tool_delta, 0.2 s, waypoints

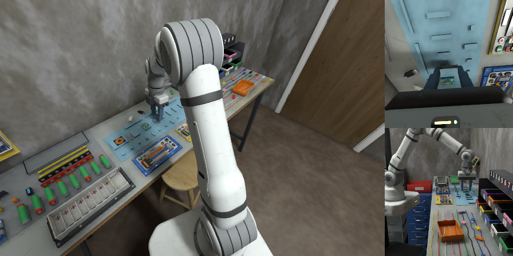R -166 518 566, -11 99 -13, 71 -1 -70, 41. Camera 557, 0 73 68, 100 0 0

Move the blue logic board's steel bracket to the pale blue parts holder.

R506492511500500500490
